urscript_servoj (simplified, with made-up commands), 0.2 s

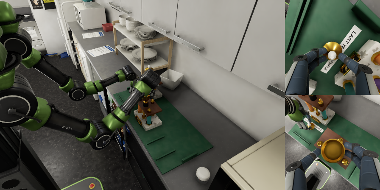R joints -11 28 98 53 -112 77, 625 0 1229, 39 32 -87, 64 -77 0, 58, tips 0 -38 145, 12 38 147, -12 37 147. L joints -1 24 78 -19 -66 -149, 674 247 1046, 0 -1 -100, 89 46 0, 30, tips 0 24 145, 12 -23 146, -12 -22 146. Torso joints 827. Base. Camera 241 -701 1856, 36 70 -62, 89 -46 -1
right: servoj([-0.1872, 0.4863, 1.7068, 0.9306, -1.9481, 1.3387])
right: rq_move(137)
right: set_thumb([0.000, -0.038, 0.145])
right: set_index([0.012, 0.038, 0.147])
right: set_middle([-0.012, 0.037, 0.147])
left: servoj([-0.0104, 0.4132, 1.3538, -0.3345, -1.1491, -2.6081])
left: rq_move(195)
left: set_thumb([0.000, 0.024, 0.145])
left: set_index([0.012, -0.023, 0.146])
left: set_middle([-0.012, -0.022, 0.146])
set_torso([0.827])
set_base([0.000, 0.000, 0.0000])

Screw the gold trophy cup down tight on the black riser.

right: servoj([-0.1946, 0.4733, 1.7310, 0.9103, -1.9167, 1.3798])
right: rq_move(155)
right: set_thumb([0.000, -0.033, 0.146])
right: set_index([0.012, 0.033, 0.147])
right: set_middle([-0.012, 0.032, 0.147])
left: servoj([-0.0103, 0.4127, 1.3554, -0.3343, -1.1498, -2.6084])
left: rq_move(194)
left: set_middle([-0.012, -0.023, 0.146])
set_base([0.000, 0.000, 0.0002])
